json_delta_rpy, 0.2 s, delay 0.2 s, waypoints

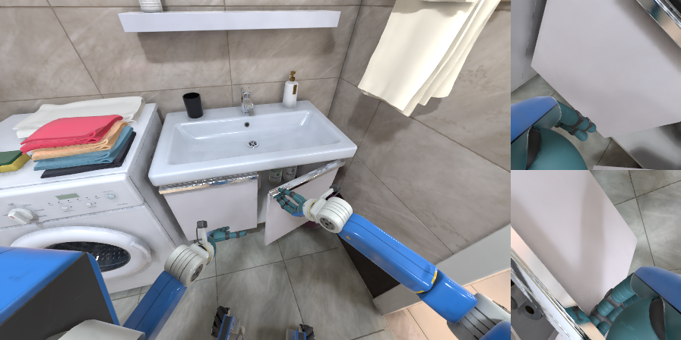R 575 -5 698, 65 76 1, 1 0 -100, 12, tips 14 35 123, 19 61 125, 4 63 126. L 433 143 624, 61 -71 -36, -37 -65 66, 96, tips 15 12 123, 21 -106 124, 4 -106 125. Base. Head 10 43. Camera 133 15 1217, 72 13 -68, 17 -98 0

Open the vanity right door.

{"right": {"position": {"x": -55.1, "y": -68.5, "z": -0.6}, "rotation": {"roll": -0.1, "pitch": 0.5, "yaw": 8.9}, "grip": 0.00, "thumb": {"thumb_x": 6.5, "thumb_y": 35.0, "thumb_z": -18.6}, "index": {"index_x": 0.7, "index_y": -25.0, "index_z": -11.4}, "middle": {"middle_x": 0.5, "middle_y": -16.7, "middle_z": -7.6}}, "left": {"position": {"x": 0.3, "y": 0.2, "z": -0.3}}, "base": {"forward": -0.6, "left": 0.1, "turn_left": 0.0}, "head": {"pan": 0.1, "tilt": 0.1}}
